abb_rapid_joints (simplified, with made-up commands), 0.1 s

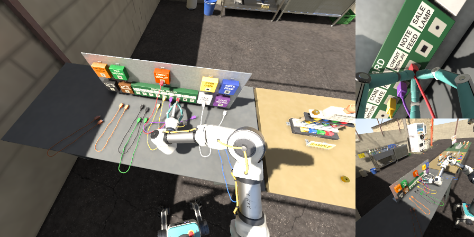R joints 147 10 -128 101 -139 84 122, 851 -89 76, 93 -34 -18, -17 5 -98, 2, tips 0 -7 198, 6 5 198, -5 4 198. Torso joints 85. Base. Camera 394 -11 753, 46 -8 -89, -18 -98 0
MoveAbsJ [147.1,9.8,-128.5,100.9,-139.4,84.3,121.7], v10, fine, tool0;
g_MoveTo 1.8;
Set_thumb [0.0,-7.3,197.9];
Set_index [6.3,4.7,198.3];
Set_middle [-5.2,4.3,198.3];
Set_torso [85.4];
Set_base [0.0,0.0,0.0];

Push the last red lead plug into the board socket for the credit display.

MoveAbsJ [146.7,10.2,-129.2,99.1,-140.0,83.0,121.3], v80, fine, tool0;
g_MoveTo 4.1;
Set_thumb [0.0,3.2,194.3];
Set_index [-8.8,-4.8,192.6];
Set_middle [10.7,-6.3,191.9];
Set_base [0.1,-0.2,0.0];
